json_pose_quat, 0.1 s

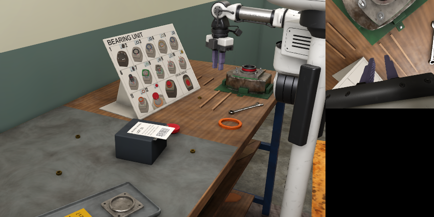R 729 -224 965, 0 0 -100, -100 6 0, 24. Base. Camera -245 845 1360, 72 -58 -38, -63 -78 0
{"arm": {"position": [0.729, -0.224, 0.965], "rotation": [0.002, -0.687, 0.727, -0.001], "gripper": 0.024}, "base": [0.000, 0.000, 0.000]}

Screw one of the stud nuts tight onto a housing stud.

{"arm": {"position": [0.728, -0.206, 0.957], "rotation": [0.002, -0.747, 0.664, 0.000]}}
